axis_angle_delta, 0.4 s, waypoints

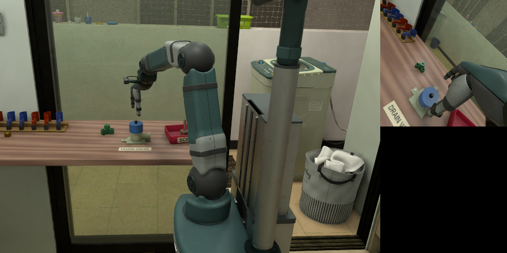R 284 -516 145, 7 2 -100, 27 -96 0, 58, tips 15 -3 125, 15 96 126, 6 44 74. Base. Camera 218 878 622, -11 -92 -37, -99 10 4

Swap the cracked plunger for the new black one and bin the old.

position: -1.9 4.7 6.7; rotation: -0.13 0.62 0.78 2.2; gripper: 5.8; thumb: 0.0 0.0 0.0; index: 0.0 0.0 0.0; middle: 0.0 0.0 0.0
base: 0.0 0.0 0.0
